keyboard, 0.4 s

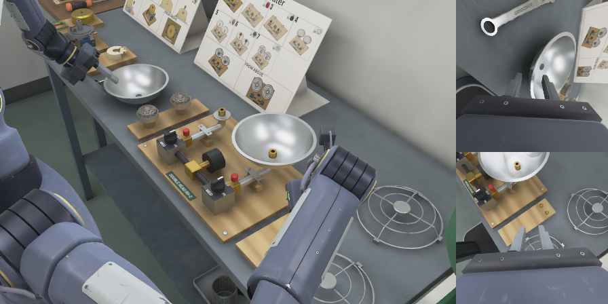R 146 633 595, -4 83 56, 100 -1 8, 26. L -346 731 1155, 67 74 6, 74 -67 7, 42. Base. Camera 765, 0 65 76, 100 1 0

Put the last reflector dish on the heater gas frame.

L> r1 x41
